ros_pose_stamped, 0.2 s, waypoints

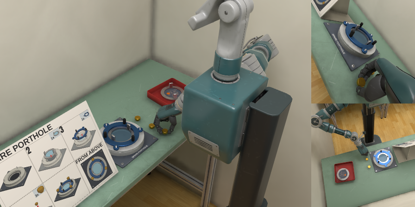R 368 -178 24, 1 0 -100, 89 46 1, 19, tips 15 28 125, 24 62 126, 6 62 125, -10 40 62, -21 39 56. Base. Camera -365 871 1112, 48 -64 -60, -78 -62 3
pose: {position: {x: 0.3680, y: -0.1783, z: 0.0240}, orientation: {x: 0.520, y: 0.854, z: 0.001, w: 0.006}}
gripper: {position: 0.0188}
thumb: {thumb_x: 0.0147, thumb_y: 0.0281, thumb_z: 0.1245}
index: {index_x: 0.0240, index_y: 0.0623, index_z: 0.1259}
middle: {middle_x: 0.0061, middle_y: 0.0615, middle_z: 0.1254}
ring: {ring_x: -0.0099, ring_y: 0.0401, ring_z: 0.0620}
little: {little_x: -0.0207, little_y: 0.0393, little_z: 0.0559}
base: {forward: 0.0000, left: 0.0000, turn_left: 0.000}

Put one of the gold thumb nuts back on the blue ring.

pose: {position: {x: 0.3714, y: -0.1648, z: 0.0925}, orientation: {x: 0.461, y: 0.887, z: 0.010, w: 0.006}}
gripper: {position: 0.0044}
thumb: {thumb_x: 0.0161, thumb_y: 0.0402, thumb_z: 0.1216}
index: {index_x: 0.0228, index_y: 0.0554, index_z: 0.1239}
middle: {middle_x: 0.0060, middle_y: 0.0580, middle_z: 0.1240}
ring: {ring_x: -0.0099, ring_y: 0.0406, ring_z: 0.0577}
little: {little_x: -0.0207, little_y: 0.0399, little_z: 0.0523}
